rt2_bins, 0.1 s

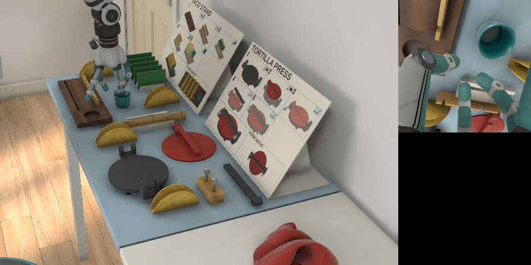R 530 -70 92, 3 -2 -100, 54 -84 3, 31, tips 0 -23 147, 113 -37 129, 14 19 146, -14 19 146, -112 -37 129. Base. Camera -405 -1448 921, 59 62 -51, 73 -68 3

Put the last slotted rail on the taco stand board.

0 129 112 128 128 128 97 206 128 128 128 128 128 128 128 128 128 128 128 128 128 128 128 128 128 128
